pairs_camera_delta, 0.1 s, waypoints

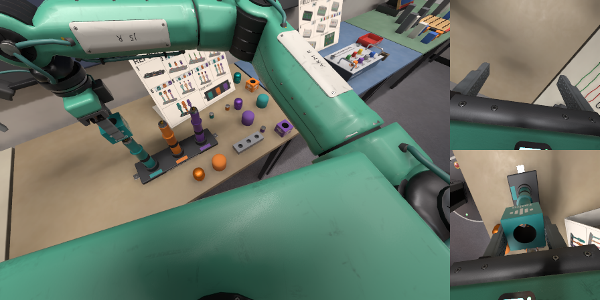R -288 -61 391, 0 50 87, -55 -72 42, 53. L -554 -13 319, 0 51 86, -58 70 -42, 110. Base. Camera 568, 0 -50 -86

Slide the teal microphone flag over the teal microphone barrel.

R: position x=+0 y=+20 z=+35 grip=-10 | L: position x=+1 y=+0 z=+0 rotation rx=+0.4 ry=+0.4 rz=+0.1 | base forward=+0 left=+0 turn_left=+0.0
